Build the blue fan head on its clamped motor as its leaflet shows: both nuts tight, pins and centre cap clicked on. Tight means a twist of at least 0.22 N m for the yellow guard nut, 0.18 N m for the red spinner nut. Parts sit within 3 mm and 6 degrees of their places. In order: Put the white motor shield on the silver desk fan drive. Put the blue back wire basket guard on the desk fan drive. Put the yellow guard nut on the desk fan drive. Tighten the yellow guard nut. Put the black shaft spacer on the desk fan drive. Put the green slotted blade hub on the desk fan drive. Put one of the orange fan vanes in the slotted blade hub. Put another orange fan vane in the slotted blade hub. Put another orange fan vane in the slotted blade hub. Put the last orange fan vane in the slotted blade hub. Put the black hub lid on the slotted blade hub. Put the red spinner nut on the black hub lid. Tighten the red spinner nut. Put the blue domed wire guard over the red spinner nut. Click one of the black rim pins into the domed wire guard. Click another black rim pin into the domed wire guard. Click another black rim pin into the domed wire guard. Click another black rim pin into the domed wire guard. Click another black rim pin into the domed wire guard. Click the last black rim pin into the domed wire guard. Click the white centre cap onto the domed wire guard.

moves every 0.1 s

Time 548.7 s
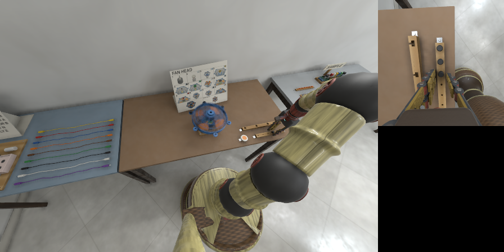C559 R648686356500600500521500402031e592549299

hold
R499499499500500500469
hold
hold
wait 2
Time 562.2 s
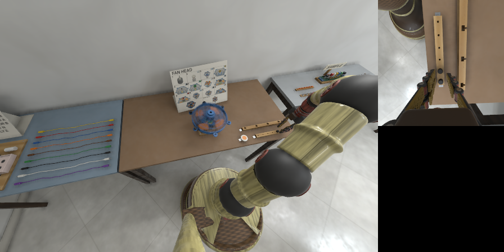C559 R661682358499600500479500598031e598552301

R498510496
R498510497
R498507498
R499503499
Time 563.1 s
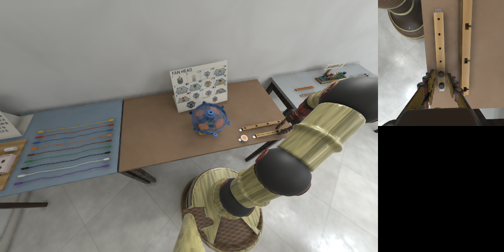C559 R660687358500600500479500598031e599553302

hold
hold
hold
hold
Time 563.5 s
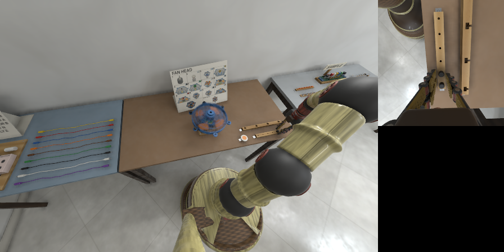C559 R661687358500600499479501598022e599553302

hold
hold
hold
hold
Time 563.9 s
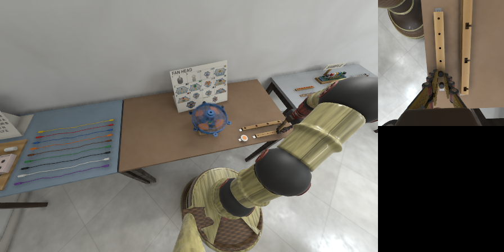C559 R661687358500600499479501598015e599553302

hold
hold
R499492499
R498485499
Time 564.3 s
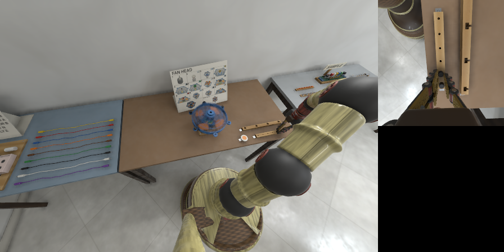C559 R660686358500600499479501598015e598553302

R492477496501501500500
R482473493500503500500
R467470488500508500500
R452470484500513501500
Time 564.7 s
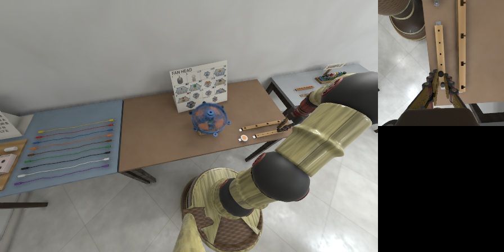C559 R654677356501600500484500599015e591546297

R441472480500517501500
R436473479500520501500
R434475480499522501500
R433477481499524502500
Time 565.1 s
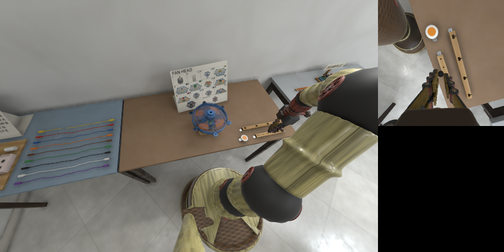C559 R633667349501600501506499600015e573535284

R433478483499525502500
R432479484500525502500
R431479485500525502500
R430480486500525502500
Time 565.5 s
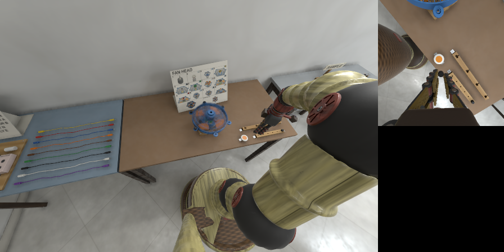C559 R604658342502600500543499590015e557530269

R429481488500524502500
R429482489499523502500
R429483491499522502500
R430485493500519502500
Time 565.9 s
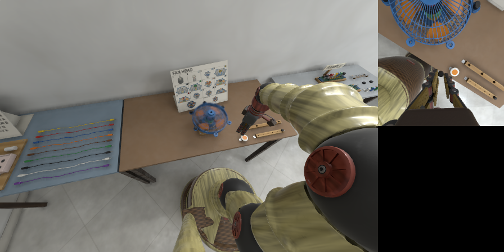C559 R576651339502600500570498572015e548528253

R433489495500514503500
R440492497500510503500
R453497500
R466502501
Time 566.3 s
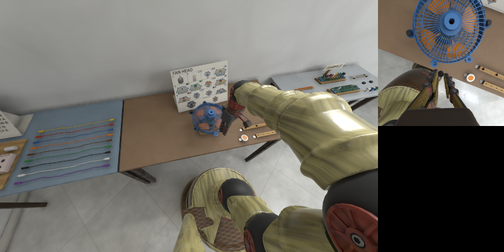C559 R553648338502600500580498560015e550528246

R480508501
R490510500
R497509500
R500505500
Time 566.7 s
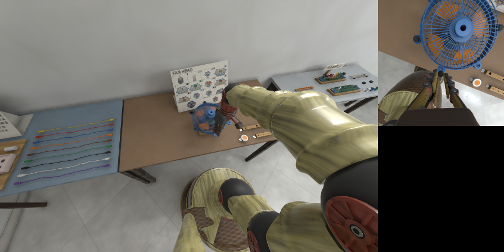C559 R547652338500600500580500560015e550528249

R501502500
R501500499
hold
hold
hold
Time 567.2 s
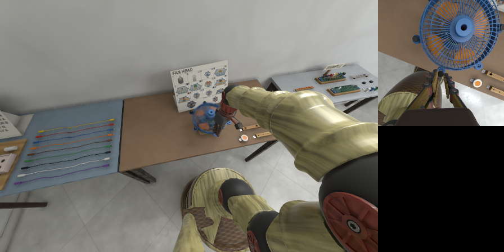C559 R547653338500600500580500561015e550529249

hold
hold
R502499499
R503499499
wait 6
R501500499
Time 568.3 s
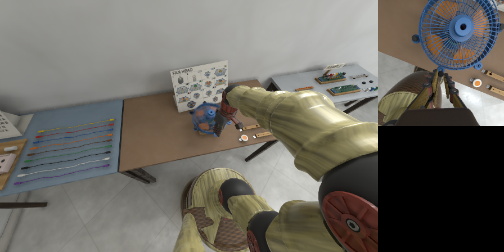C559 R547653338500600500580500561015e550529249

R500501499
R500502499
R500503499
R501504499
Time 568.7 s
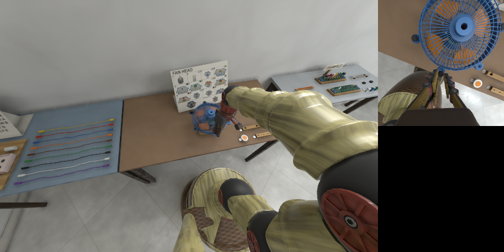C559 R547654338500600500580500561015e550529250

R501504499
R501504499
R501504499
R501504499
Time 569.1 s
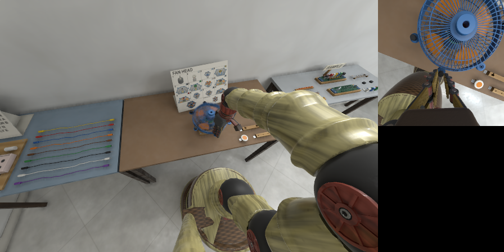C559 R547656338500600500580500561015e550529251

R501504500
R501504500
R501505500
R501506499
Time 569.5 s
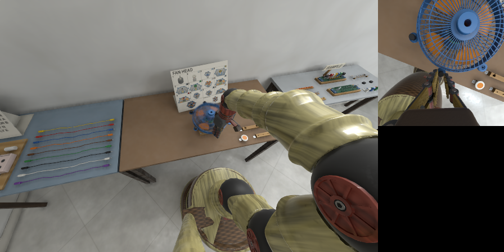C559 R547658338500600500580500561015e550529253

R501507500
R501507500
R501509500
R501507499
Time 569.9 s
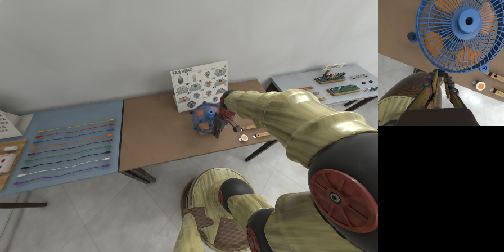C559 R547660338500600500580500561015e550529254

hold
R501505499
R501503500
R501501500
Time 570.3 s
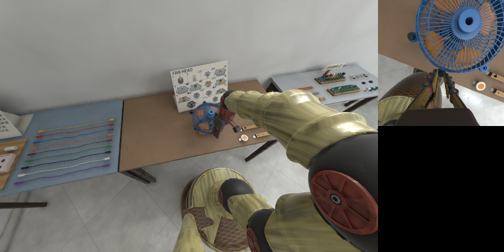C559 R547660338500600500580500561015e550529254

R501500500
R501499499
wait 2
R501499499500500500510
R501499499500500500508
hold
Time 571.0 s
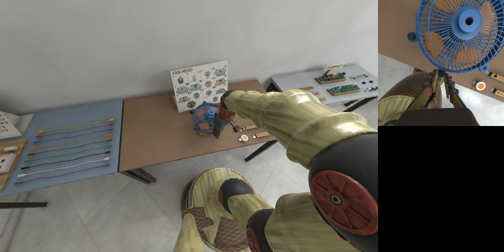C559 R547660338500600500580500561015e550529254

hold
hold
hold
hold
hold
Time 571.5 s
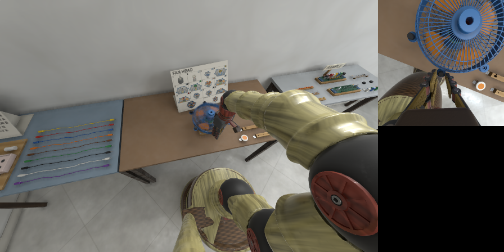C559 R547660338500600500580500561023e550529253

R501492500
R502485500
R506478499
R512477498500499500508
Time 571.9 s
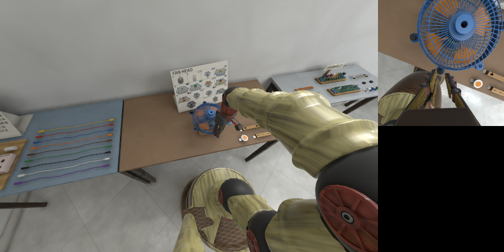C559 R548655338500600500580500561023e550529250

R527482499500496500500
R543490500500492500500
R559498502500487500500
R568503504500483499500
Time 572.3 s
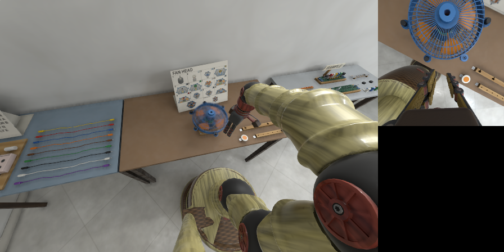C559 R566651338499600500571501571031e549528249

R572507506500481498500
R573509507500479498500
R572510509500478498500
R572511510500477498500
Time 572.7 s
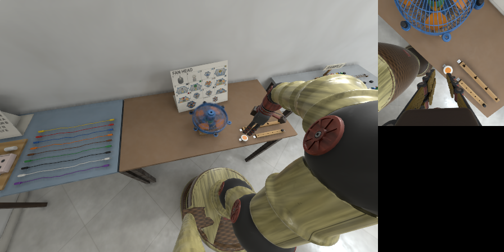C559 R594654342498600500548501588031e552528262

R571512511500477498500
R571513512500476498500
R570515514501476498500
R569515515501477498500
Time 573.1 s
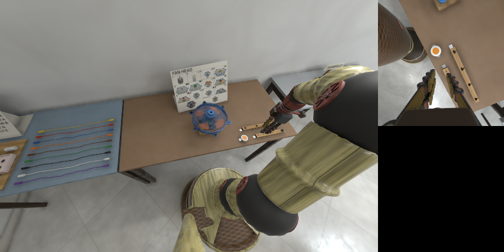C559 R621660347498600500517500598031e566532278

R568516516501478498500
R568516517500479498500
R567518518500481498500
R565519518501483498500
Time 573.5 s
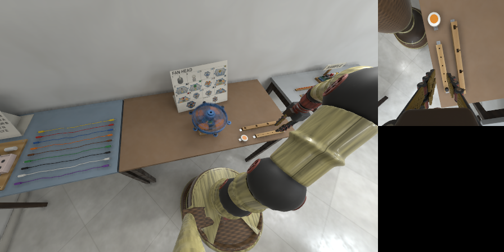C559 R645666353498600499493501600031e584540291

R560520518501487498500
R553519516501492498500
R540518513501496498500
R528515509
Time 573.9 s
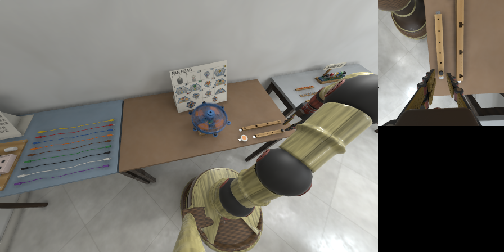C559 R667675359498600500480500598031e598551300

R515513506
R507512503
R502509501
R500506500
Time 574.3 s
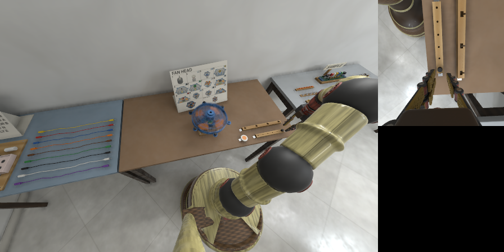C559 R670680361499600500480500598031e603555303

hold
hold
hold
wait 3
R498498498
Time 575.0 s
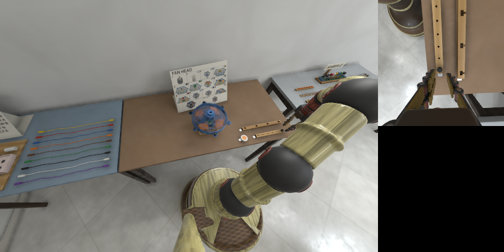C559 R670681361500600500480500598031e603555303

hold
hold
hold
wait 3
R498500498
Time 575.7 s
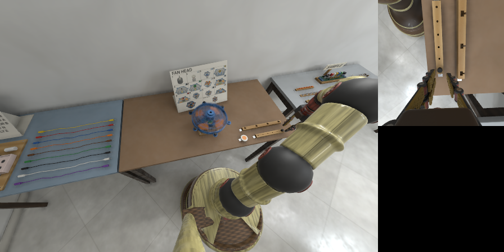C559 R670681361500600500480500598031e603555303

R497504497
R497508497
R498510497
R498509498
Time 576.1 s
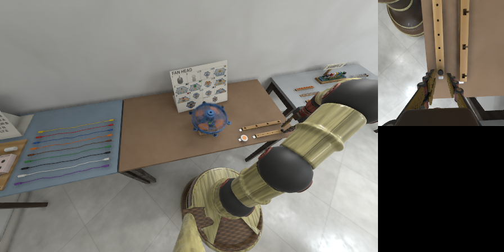C559 R669684360500600500480500598031e603556303

R498507498
R499503499
R500501499
R500499499
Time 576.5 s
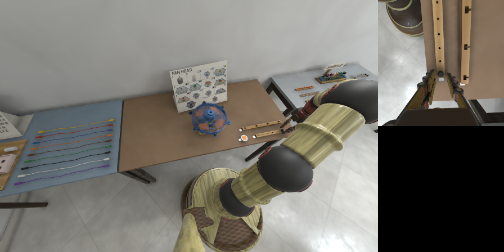C559 R669686360500600500480500598031e604557304

hold
R499498499500500500469
hold
hold
hold
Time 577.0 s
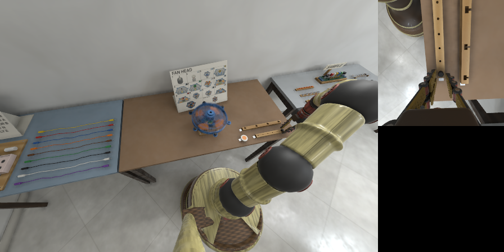C559 R669687360500600500480500598022e604557304

hold
hold
hold
hold
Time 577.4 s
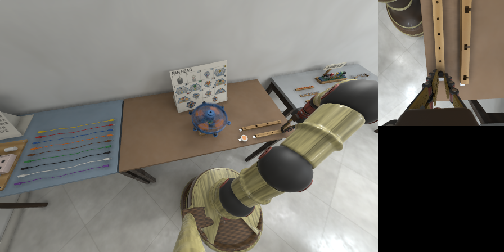C559 R669687360500600500480500598015e604557304

hold
hold
R499492499
R498485499
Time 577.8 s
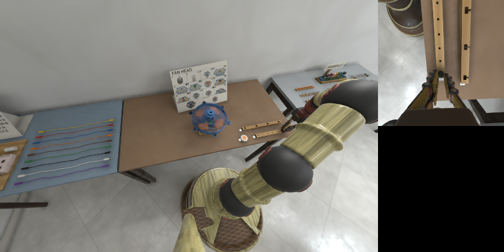C559 R669685360500600500480500598015e603557304

R493476499
R483471499
R467468499
R453468499500501500500
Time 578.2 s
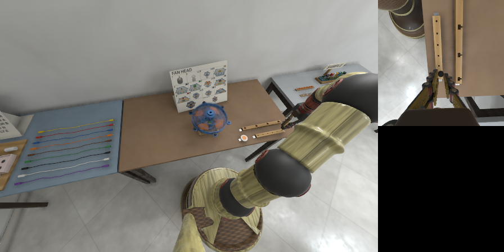C559 R660674360500600500480500598015e596550300

R441470499499502500500
R436471499499502501500
R434473499500502501500
R433475499500502501500
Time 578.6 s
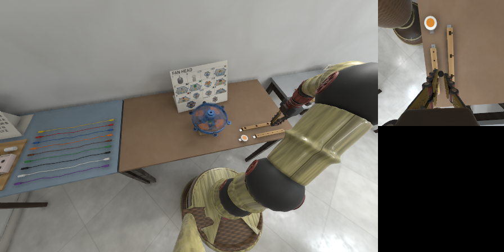C559 R636664360501600500483500598015e580539293

R432477499500502502500
R431478499499502502500
R431479499500502502500
R431480499500502501500
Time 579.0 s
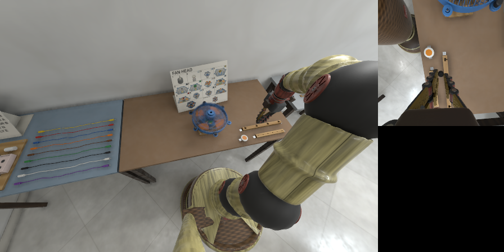C559 R609655360501600500485500599015e565533283

R431482499500502501500
R431484499500502502500
R435487500
R441490499
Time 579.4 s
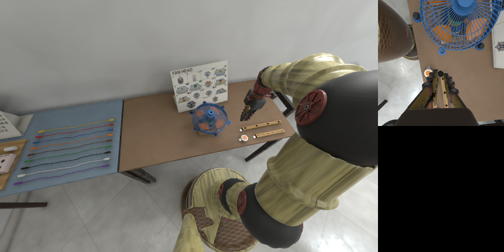C559 R584650360501600500487500599015e556529274

R453495499
R466499500
R480504500
R490508500
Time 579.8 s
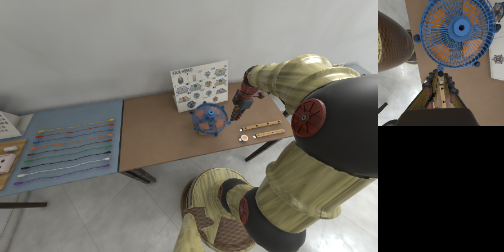C559 R571650360501600500487500599015e553529271

R496508499
R499505499
R500502499
hold
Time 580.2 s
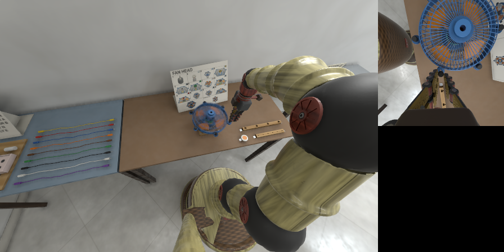C559 R571653360500600500487500599015e553529272

hold
hold
hold
hold
R501499499
hold
hold
R501498499
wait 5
R500499499
R501501499
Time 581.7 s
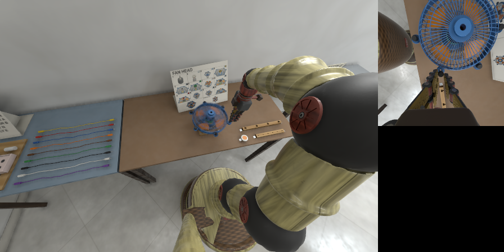C559 R571653360500600500487500599015e553529273

R501502498
R501504498
R501504499
R501504499
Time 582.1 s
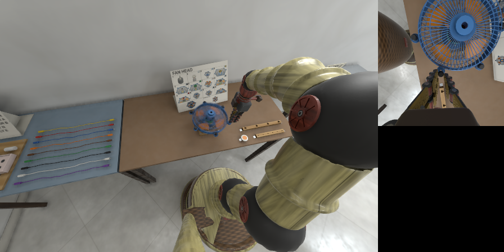C559 R571655360500600500487500599015e553530273

R500504499
R500504499
R500504499
R500504499
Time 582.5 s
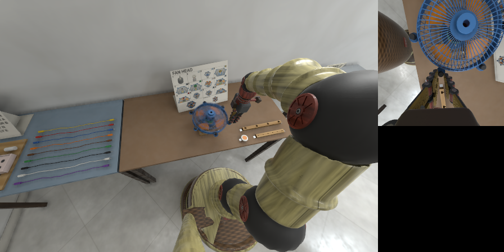C559 R571657360500600500487500599015e553530275

R500504499
R501505499
R501506499
R501507499
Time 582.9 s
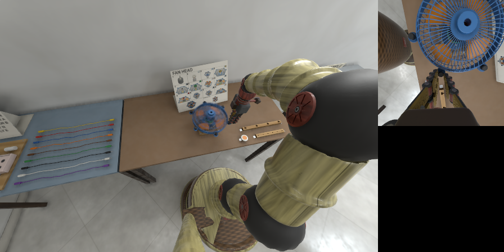C559 R571659361500600500487500599015e554530276

R501508499500500499500
R501509499
R501509499
hold
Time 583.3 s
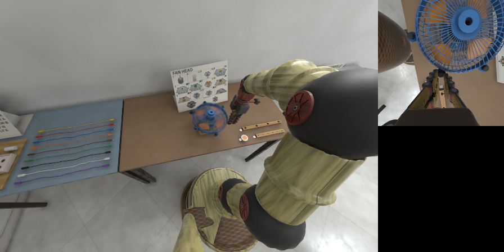C559 R571660361500600500487500599015e554531277

R501505499
R501504499
R501502499
R501500499
R501499499
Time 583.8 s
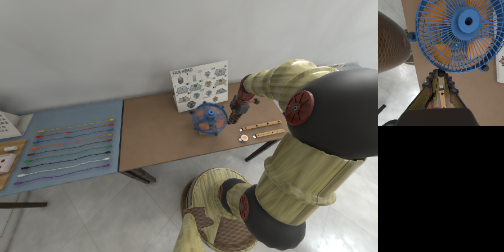C559 R571660361500600500487500599015e554531277

hold
hold
R501499499500500500510
R501499499500500500508
hold
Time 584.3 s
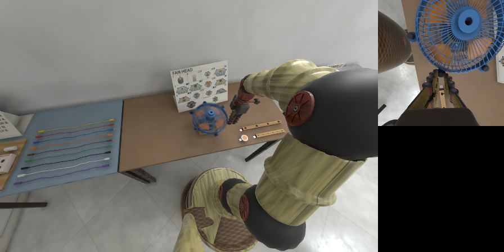C559 R571660360500600500487500599015e554531276

hold
hold
hold
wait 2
R500492499
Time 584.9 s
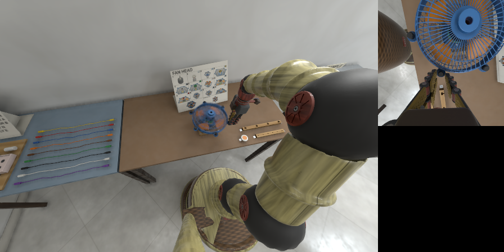C559 R571660360500600500487500599023e554531276

R501484499
R504476497500501500500
R509475494500502500540
R520485489500505500500
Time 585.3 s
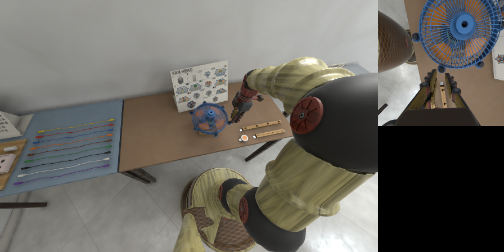C559 R573652359501600500488500599023e553529271

R532501483500508500500
R543521478500513500500
R549535475500516500500
R546546476499517500500
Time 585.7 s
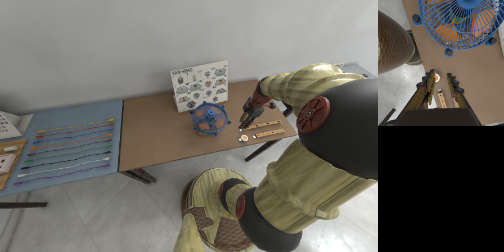C559 R588658352500600500504500600037e556530272

R538549480499515499500
R525545485500510499500
R515536490500506499500
R506525494
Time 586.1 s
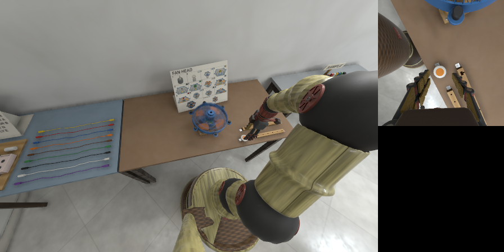C559 R599676346499600500519500598063e563534280

R502518498
R500511499
R500506499
hold
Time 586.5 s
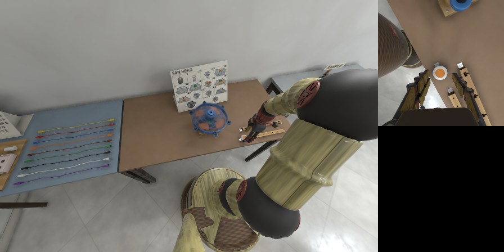C559 R600682346499600500520500598063e565536284

hold
hold
hold
hold
R499499499
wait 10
R499498499
hold
hold
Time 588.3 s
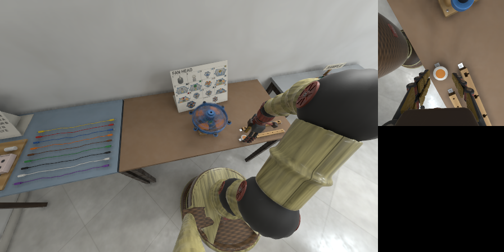C559 R599682345500600500520500598063e565536284

R498503499
R497507498500500499500
R497511498
R497510498
